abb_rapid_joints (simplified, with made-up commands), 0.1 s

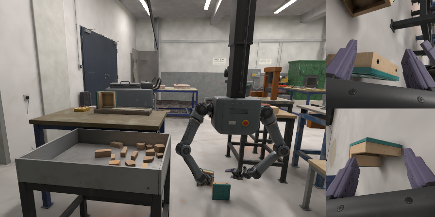R joints -5 33 -84 79 46 4 -91, 237 -91 205, 74 48 -46, -3 -67 -74, 72. L joints -26 29 -61 74 35 27 -99, 146 114 192, 75 -52 -41, 1 -60 80, 72. Torso joints 19. Base. Camera -1402 505 1141, 98 3 -18, 3 -100 1
T_ROB_R: MoveAbsJ [-5.2,33.1,-84.0,79.1,45.8,3.7,-90.9], v10, fine, tool0;
T_ROB_R: g_MoveTo 72.2;
T_ROB_L: MoveAbsJ [-26.2,29.4,-60.8,73.9,35.1,26.6,-98.9], v10, fine, tool0;
T_ROB_L: g_MoveTo 72.2;
Set_torso [18.9];
Set_base [0.0,0.0,0.0];

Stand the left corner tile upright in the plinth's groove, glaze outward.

T_ROB_R: MoveAbsJ [-1.0,34.1,-86.5,80.6,42.8,3.3,-97.3], v200, fine, tool0;
T_ROB_L: MoveAbsJ [-23.6,33.3,-64.6,76.5,33.7,26.8,-104.9], v200, fine, tool0;
Set_base [0.0,0.2,0.0];
